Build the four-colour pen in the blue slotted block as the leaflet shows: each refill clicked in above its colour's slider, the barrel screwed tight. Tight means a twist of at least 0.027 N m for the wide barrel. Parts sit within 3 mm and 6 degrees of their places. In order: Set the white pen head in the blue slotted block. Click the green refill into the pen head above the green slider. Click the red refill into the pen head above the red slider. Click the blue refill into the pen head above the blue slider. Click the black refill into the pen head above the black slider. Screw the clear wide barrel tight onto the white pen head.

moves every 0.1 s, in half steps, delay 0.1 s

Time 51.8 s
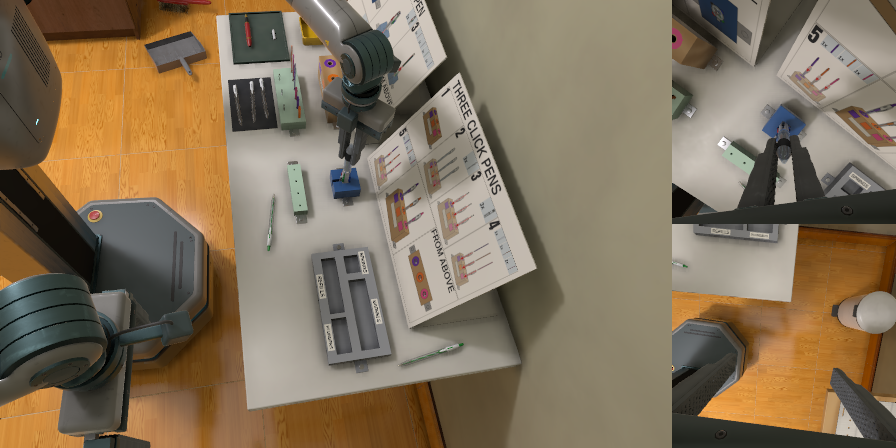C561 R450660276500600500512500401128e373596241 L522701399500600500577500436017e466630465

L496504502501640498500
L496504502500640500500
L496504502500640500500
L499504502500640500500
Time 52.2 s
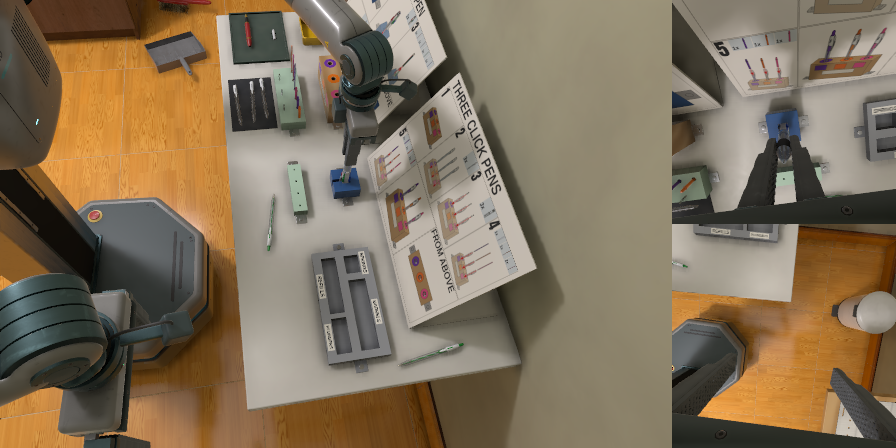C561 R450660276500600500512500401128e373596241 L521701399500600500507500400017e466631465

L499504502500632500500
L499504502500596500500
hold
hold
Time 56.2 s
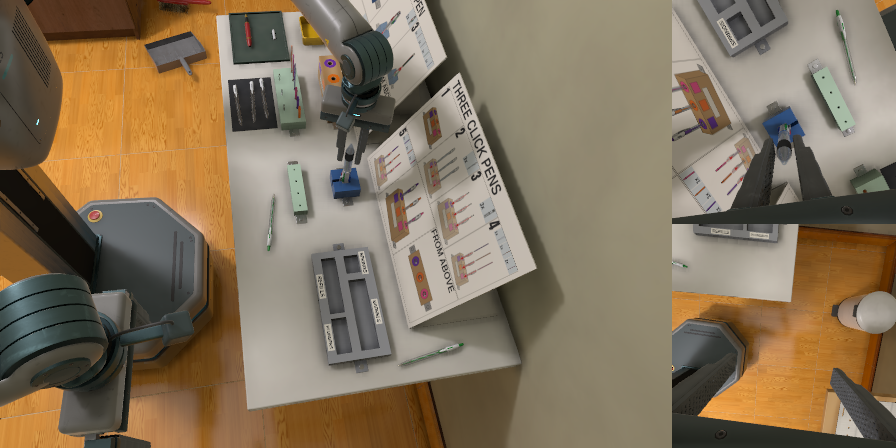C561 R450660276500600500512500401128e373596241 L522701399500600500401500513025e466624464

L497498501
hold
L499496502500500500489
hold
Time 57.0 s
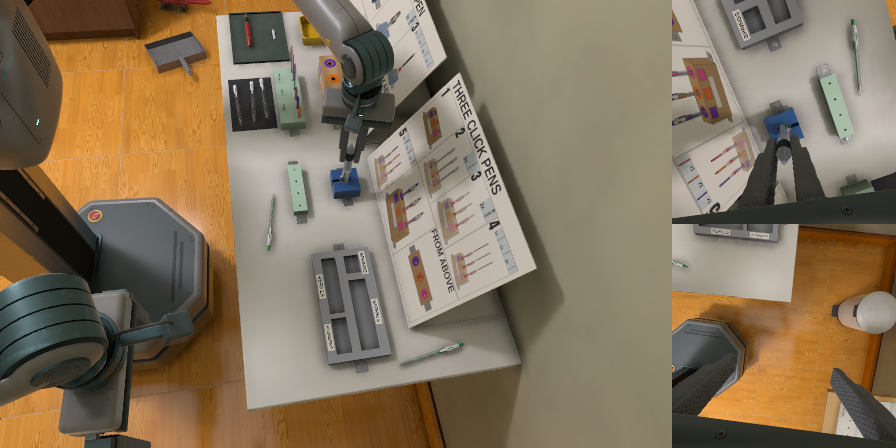C561 R450660276500600500512500401128e373596241 L522701399500600500400500505018e466624464

L499498502500592500500
L499498502500626500500
L499500502500638500500
L496500502500642500500
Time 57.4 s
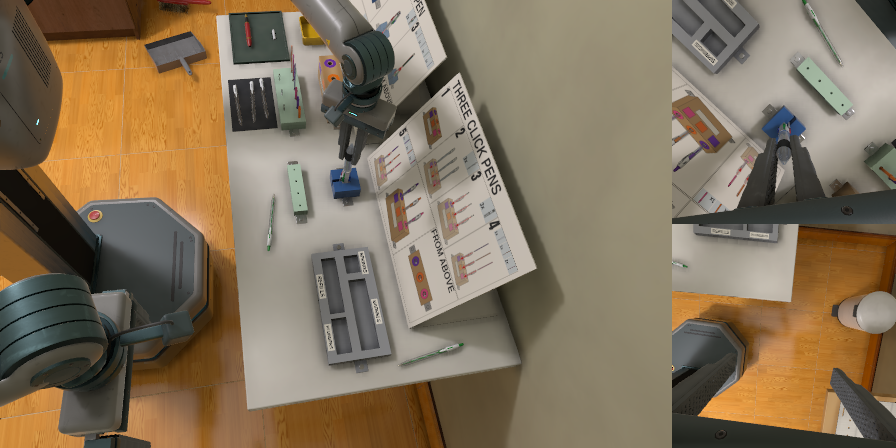C561 R450660276500600500512500401128e373596241 L522701399499600500416500554018e466625464

L496500502500642500500
L496498502500642500500
L498498503500642500500
L499498502500642500500
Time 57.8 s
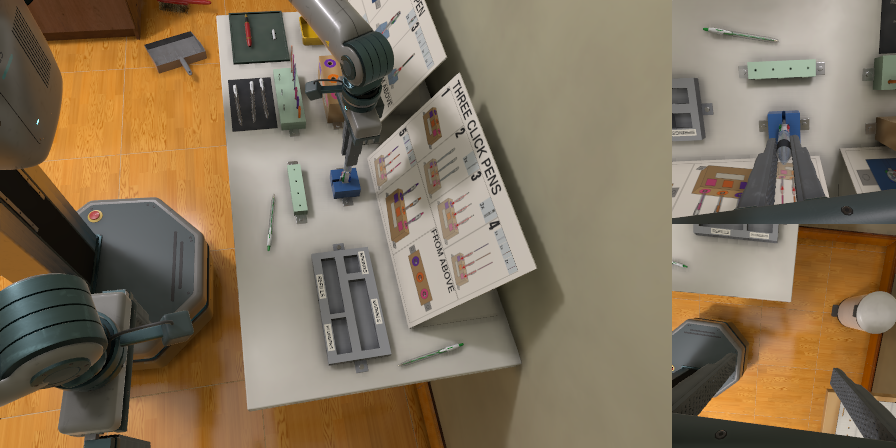C561 R450660276500600500512500401128e373596241 L522701399500600500483500598018e466627464

L499500502498644499500
L497500501498644499500
L496500502498644499500
L497500501500642500500
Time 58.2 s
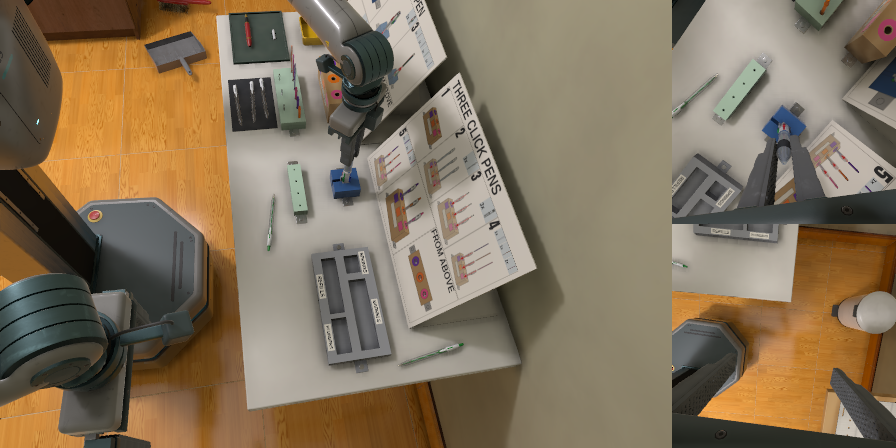C561 R450660276500600500512500401128e373596241 L522701399500600500562500579018e466628464

L497500501500642500500
L497500501500642500500
L497500501500644500500
L497500501499644502500
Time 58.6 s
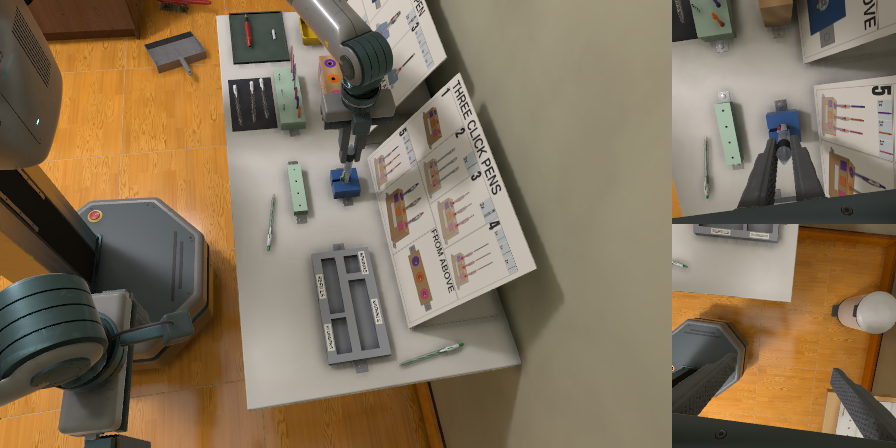C561 R450660276500600500512500401128e373596241 L522701399500600500600500508018e466629465

L497500501499644502500
L497500501499642502500
L496500500499642502500
L496500500499642502500
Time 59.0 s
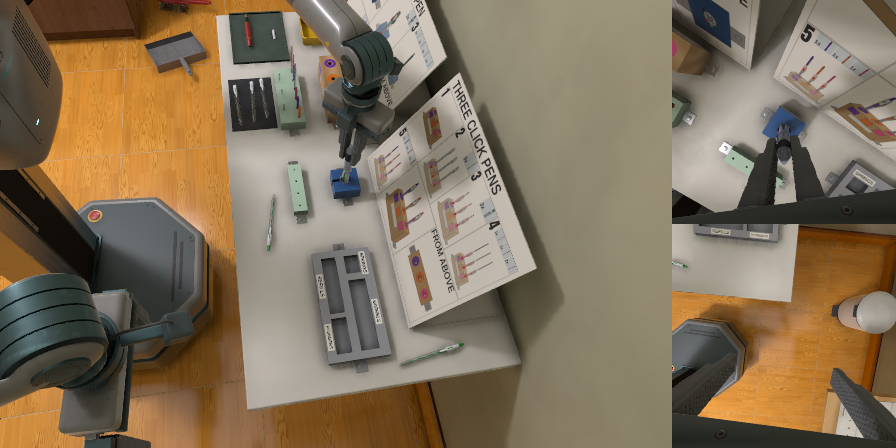C561 R451660276500600500512500401128e373596241 L522701399500600500573500431018e466630465

L496500500500644500500
L497500501500644500500
L496500502500642500500
L496500502499642502500
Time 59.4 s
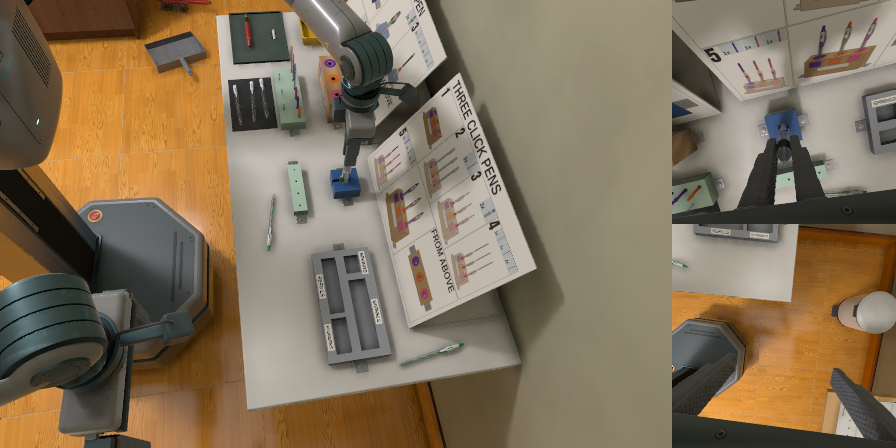C561 R450660276500600500512500401128e373596241 L522701399500600500497500400018e466631465

L496500502499634502500
L497500501499598502500
hold
L497500501500518500500
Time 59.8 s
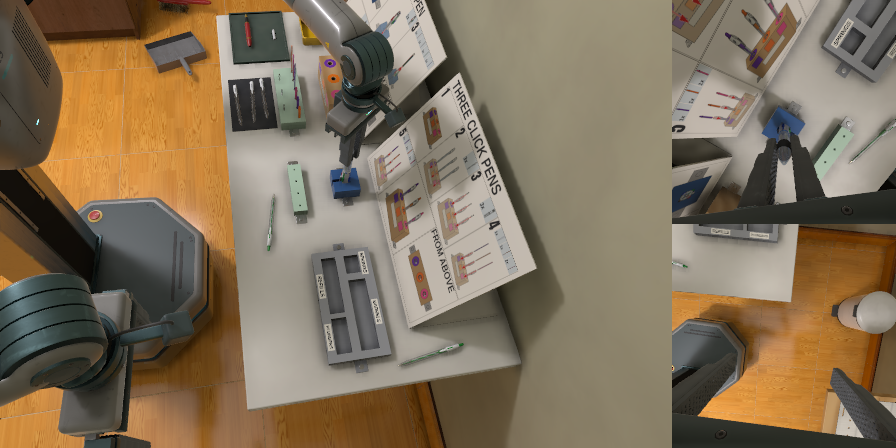C561 R450660276500600500512500401128e373596241 L522701399500600500434500425018e466632465

hold
hold
hold
L498500503500498500510
L498500503500498500508
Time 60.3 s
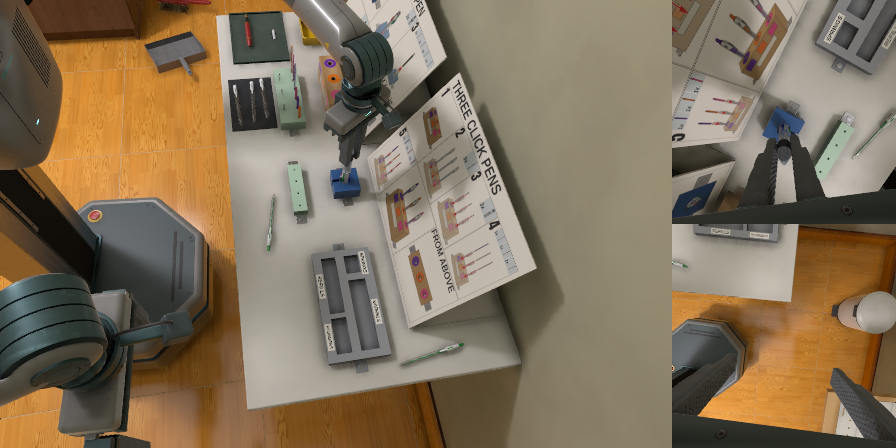C561 R450660276500600500512500401128e373596241 L522701399500600500430500428018e467632464

hold
hold
L497496501498476499500
L497496501498436499500
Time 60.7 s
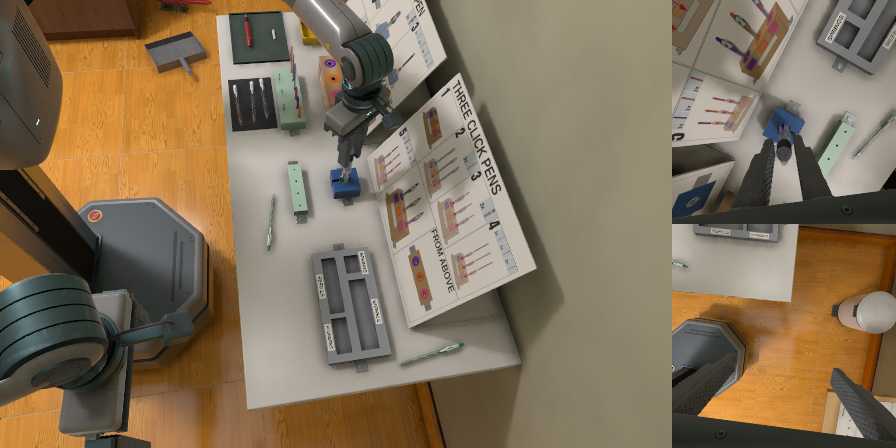C561 R451660276500600500512500401128e373596241 L522702399500600501431500428026e467632464

L497498501500398500500
L499498502500376500500
L497498501500368500500
L499496502500368500500
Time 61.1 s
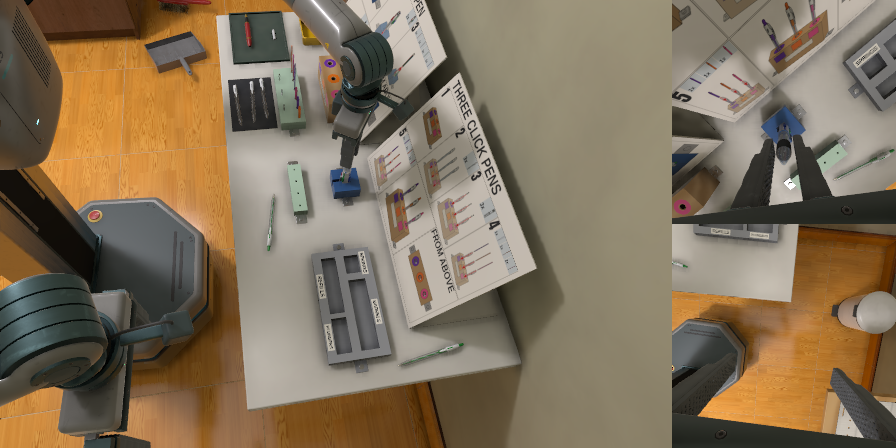C561 R450660276500600500512500401128e373596241 L521702399500600500471500404026e466632465

L496498502500368500500
L498498503500368500500
L496498502500366500500
L499496502498366499500e501490494
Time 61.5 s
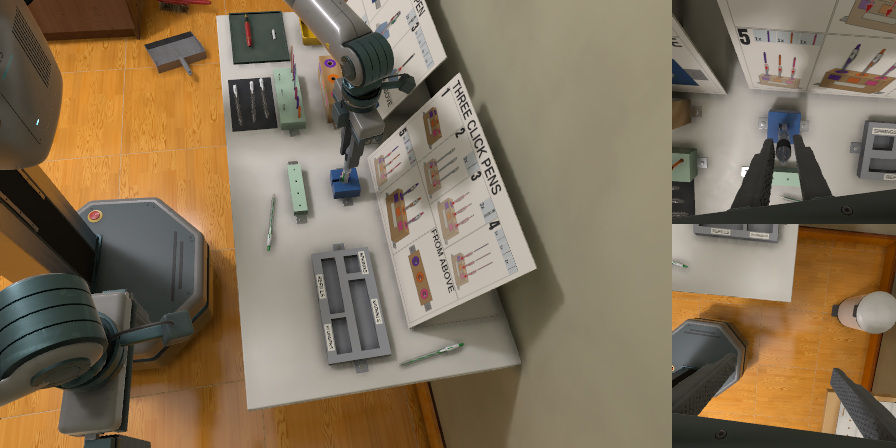C561 R450660276500600500512500401128e373596241 L522702399500600500546500411026e467631464

L497498501498368499500
L497498501500368500500
L496498502500368500500
L499496502500366500500
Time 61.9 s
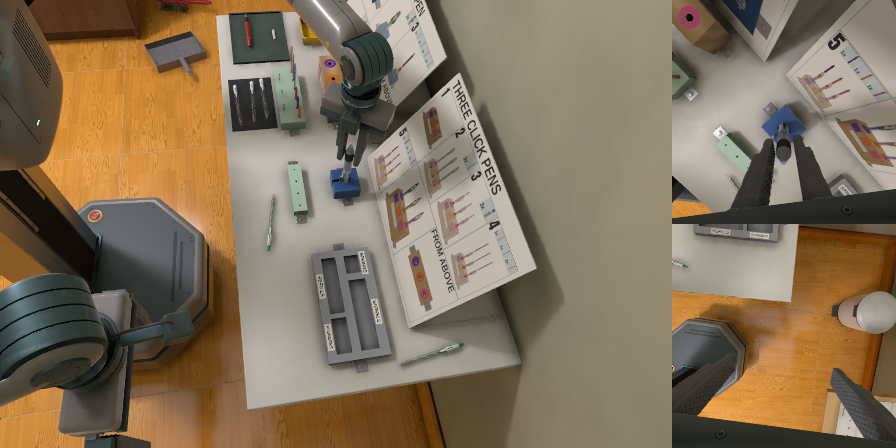C561 R450660276500600500512500401128e373596241 L522702399500600500595500469026e466630465

L498496503500368500500
L496498502500368500500
L496498502500368500500
L497498501501366498500
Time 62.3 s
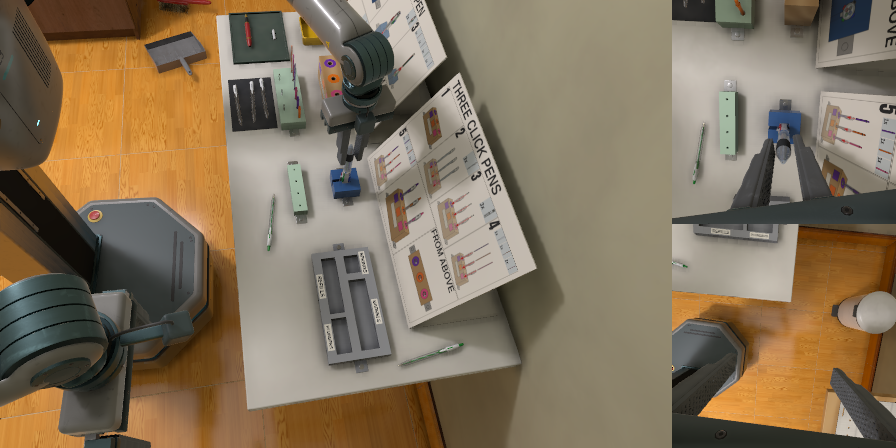C561 R450660276500600500512500401128e373596241 L522701399500600500589500545026e466629464

L499498502501366498500
L497498501500368500500
L496498502500368500500
L496496502500368500500
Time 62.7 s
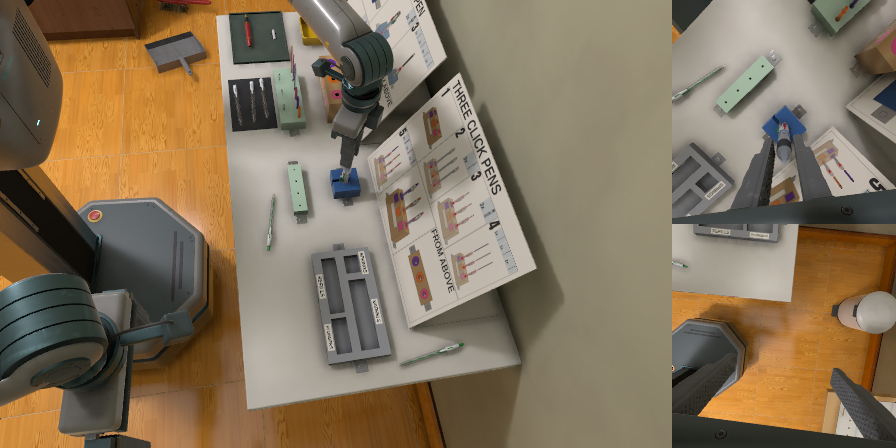C561 R450660276500600500512500401128e373596241 L522701399500600500532500595026e466628464

L498496503500368500500
L499496502500368500500
L499498502501368498500
L497498501501366498500
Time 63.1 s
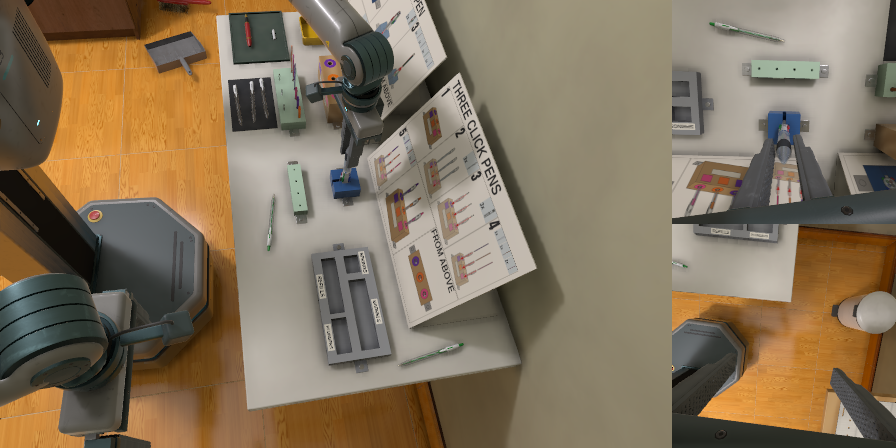C561 R450660276500600500512500401128e373596241 L522701399499600500457500590026e466627464

L497498501500366500500
L496498502500366500500
L496498502500390500500
L496498502500432500500
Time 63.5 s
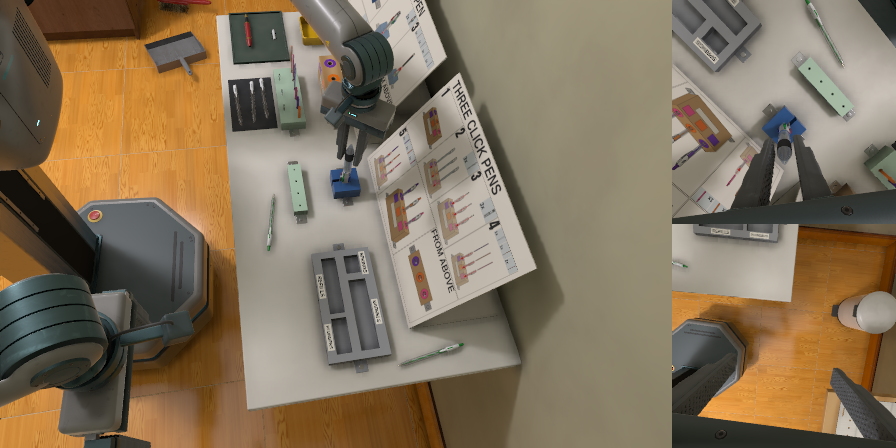C561 R450660276500600500512500401128e373596241 L522701399500600500406500534026e466626464

hold
hold
L499498502
hold
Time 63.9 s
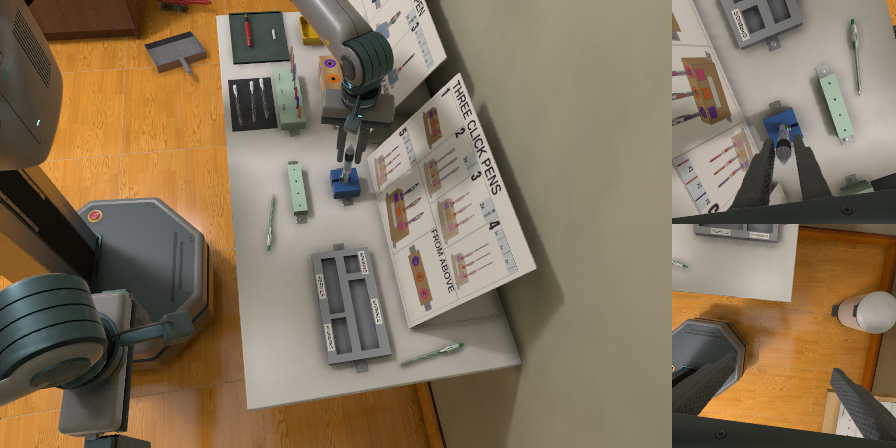C561 R450660276500600500512500401128e373596241 L521701399500600500400500505026e466625464

L497498501500500500488
hold
hold
hold
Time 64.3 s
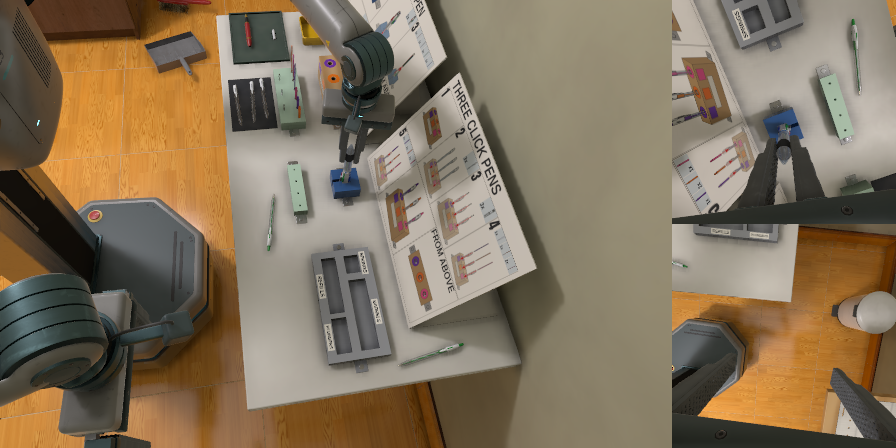C561 R450660276500600500512500401128e373596241 L522701399500600500400500505017e466625464

L498498503500526500495
L498498503500570500500
L498498503500610500500
L497498501500634500500
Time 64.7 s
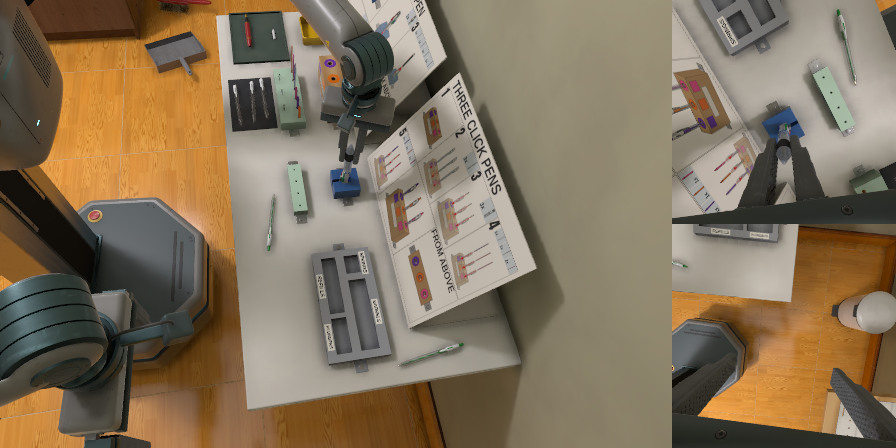C561 R450660276500600500512500401128e373596241 L522701399500600500404500526017e466625464

L497498501500640500500
L497498501500642500500
L498498503498642499500
L498498503498644499500
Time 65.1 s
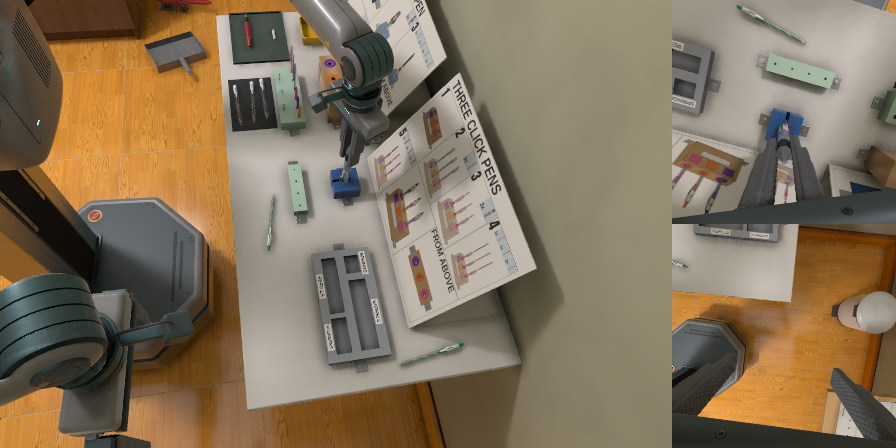C561 R450660276500600500512500401128e373596241 L522701399500600501453499588017e466627464

L498498503498644499500
L497498501500644500500
L497500501500642500500
L497500501500642500500
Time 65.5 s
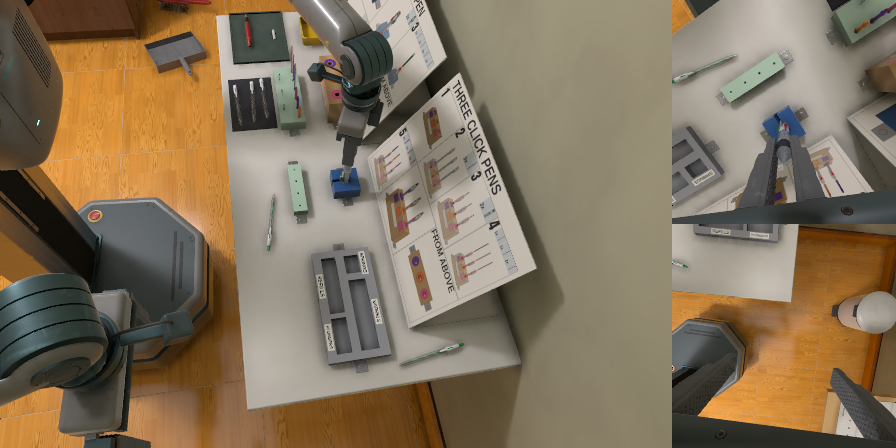C561 R450660276500600500512500401128e373596241 L522701399500600500534500594017e466628465

L497500501500642500500
L497498501500644500500
L497498501500644500500
L497500501500644500500
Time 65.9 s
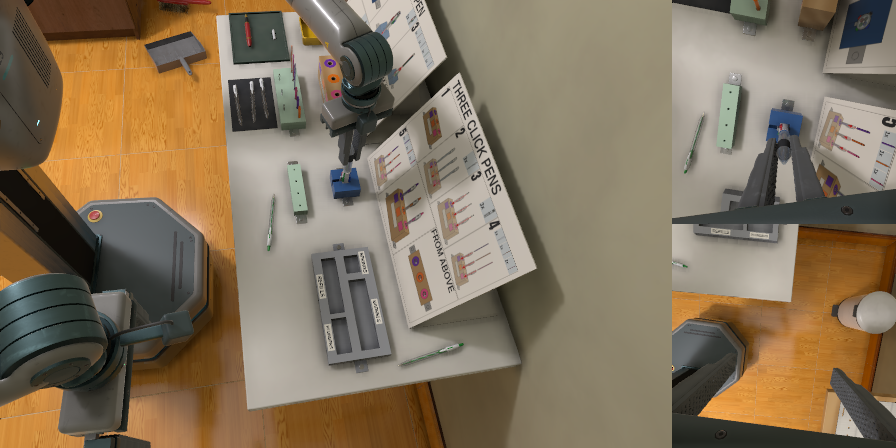C561 R450660276500600500512500401128e373596241 L522701399500600500592500538017e466630465

L497500501500642500500
L496500502500642500500
L496500502499642502500
L496500502499642502500
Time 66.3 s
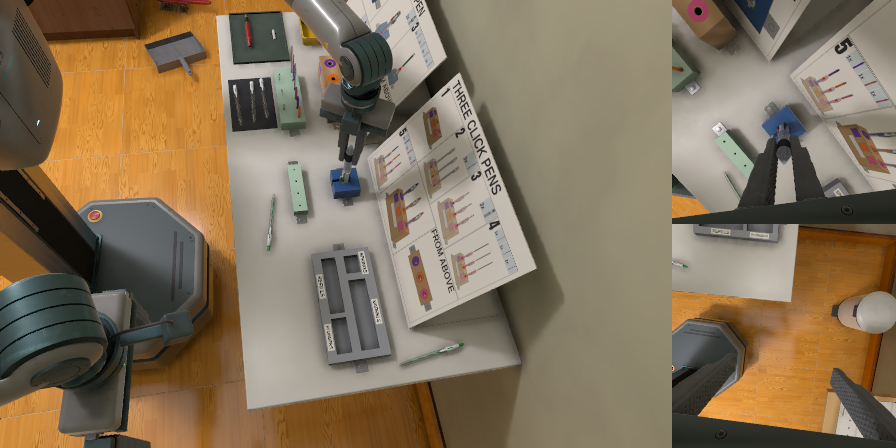C561 R450660276500600500512500401128e373596241 L522701399500600500590500457017e466631465

L497500501499644502500
L497500501500644500500
L497500501500644500500
L497500501500642500500
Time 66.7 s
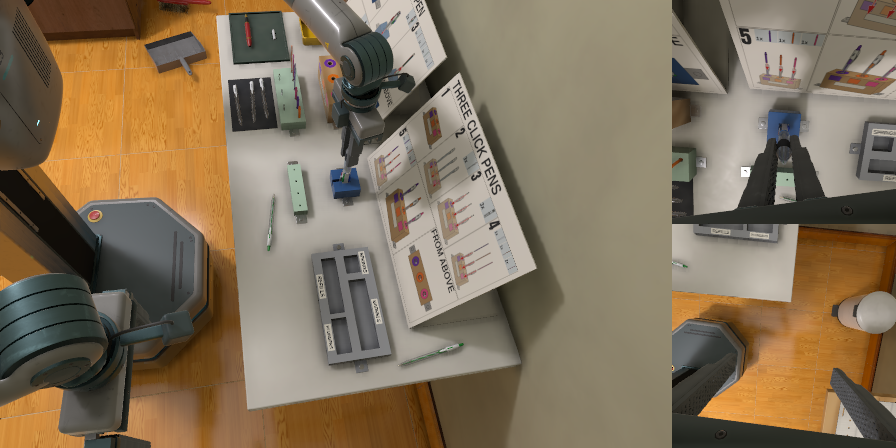C561 R450660276500600500512500401128e373596241 L522702399500600500529500404017e466631465

L497500501500642500500
L497500501500642500500
L496500502500618500500
L498500503500574500500
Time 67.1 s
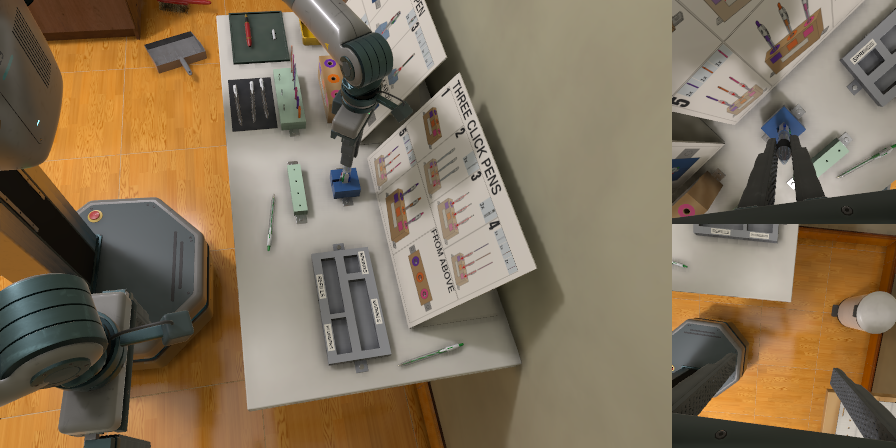C561 R450660276500600500512500401128e373596241 L522702399500600500449500414017e466632465

hold
hold
hold
hold
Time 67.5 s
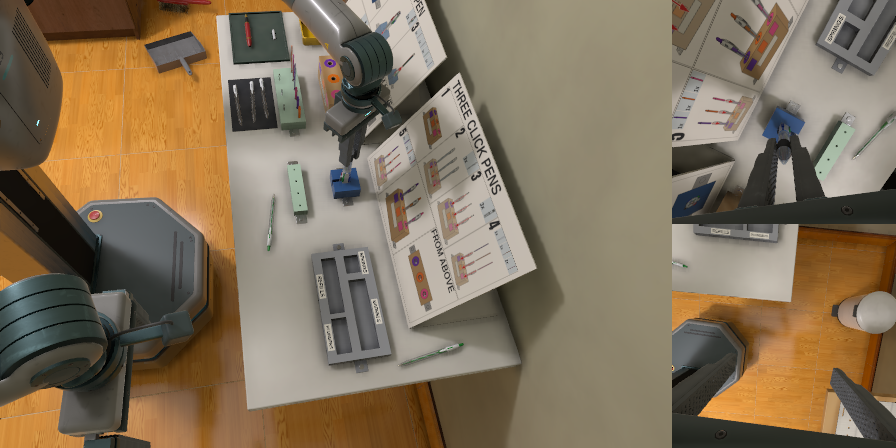C561 R450660276500600500512500401128e373596241 L522702399500600500431500428017e466632465

L497500501500500500510
L497500501500500500508
hold
L499496502500498500500
L498496503500474500500
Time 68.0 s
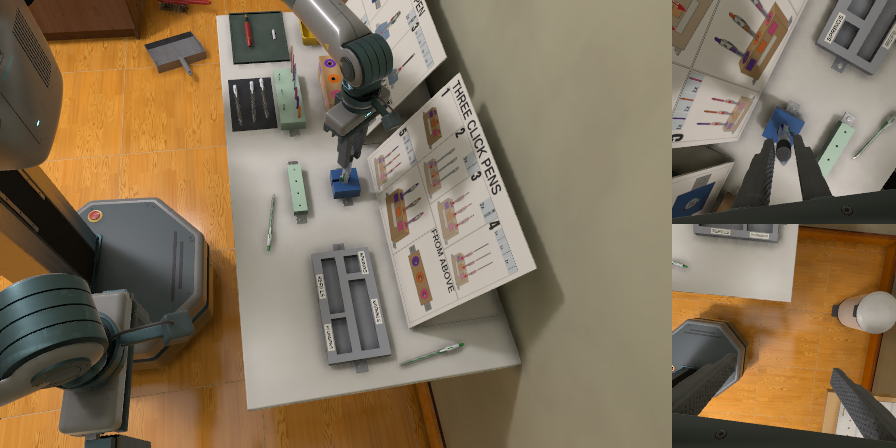C561 R451660276500600500512500401128e373596241 L521702399500600500431500428025e466633465

L498496503500434500500
L496498502500394500500
L497498501500374500500
L497498501500366500500
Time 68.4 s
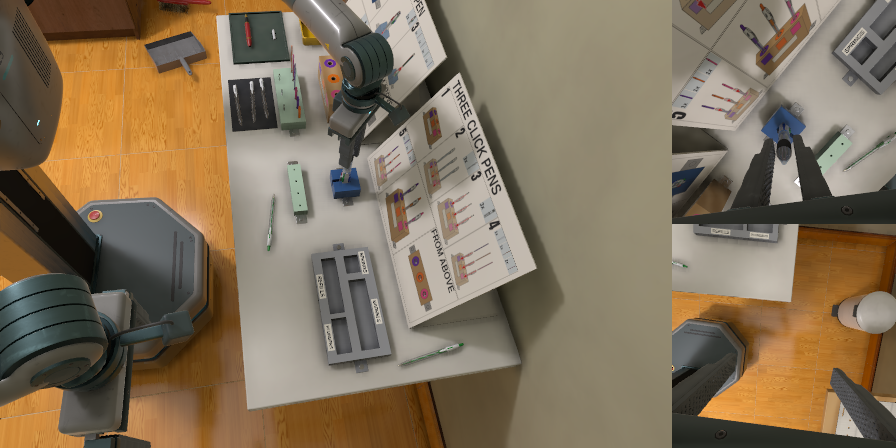C561 R450660276500600500512500401128e373596241 L521702399500600500455500411025e466632465

L499498502500364500500e499490495
L499498502500364500500
L499496502500364500500
L496498502500366500500
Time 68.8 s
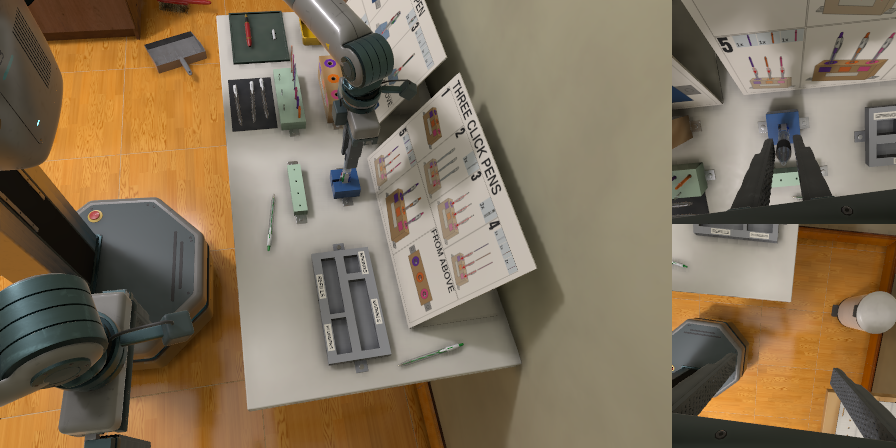C561 R450660276500600500512500401128e373596241 L522702399500600500532500405025e466631464

L496496502501364498500
L496498502501364498500
L497496501498364499500
L497498501498366499500
